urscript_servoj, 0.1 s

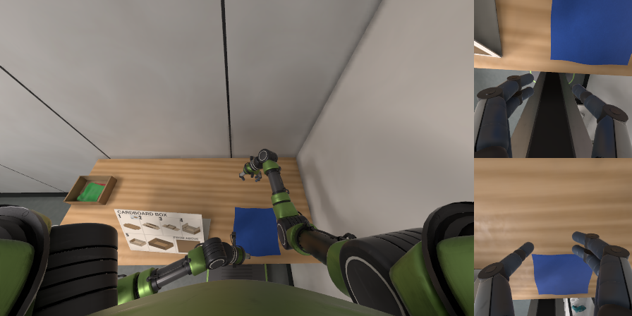R joints -8 13 79 40 -87 96, 538 -84 158, 0 1 -100, 3 -100 -1, 59, tips 0 -39 146, 12 38 147, -12 37 147. L joints -68 -35 122 20 -51 148, 138 6 162, 0 0 -100, -3 -100 0, 59, tips 0 39 145, 12 -38 147, -12 -37 146. Torso joints 806. Base. Camera 104 -4 1020, 56 0 -83, -1 -100 0
servoj([-0.1453, 0.2235, 1.3724, 0.6970, -1.5155, 1.6716]) # right
rq_move(135) # right
set_thumb([0.000, -0.039, 0.146]) # right
set_index([0.012, 0.038, 0.147]) # right
set_middle([-0.012, 0.037, 0.147]) # right
servoj([-1.1797, -0.6169, 2.1379, 0.3421, -0.8964, 2.5869]) # left
rq_move(135) # left
set_thumb([0.000, 0.039, 0.145]) # left
set_index([0.012, -0.038, 0.147]) # left
set_middle([-0.012, -0.037, 0.146]) # left
set_torso([0.806])
set_base([0.000, 0.000, 0.0000])

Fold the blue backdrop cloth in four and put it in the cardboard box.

servoj([-0.1478, 0.2254, 1.3698, 0.6953, -1.5138, 1.6734]) # right
rq_move(134) # right
set_middle([-0.012, 0.038, 0.147]) # right
servoj([-1.1743, -0.6195, 2.1385, 0.3478, -0.8952, 2.5789]) # left
rq_move(134) # left
set_middle([-0.012, -0.038, 0.146]) # left
set_base([0.001, -0.009, 0.0000])
